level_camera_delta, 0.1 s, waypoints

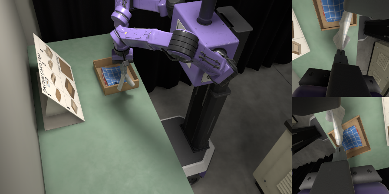R -49 960 1130, 7 100 -3, -100 7 -6, 2. L -42 961 997, 7 100 4, 100 -7 6, 2. Base. Camera 1185, 5 75 66, 100 -7 0

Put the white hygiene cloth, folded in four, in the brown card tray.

R492499534502485499501 L511499535500484498500 B500500500
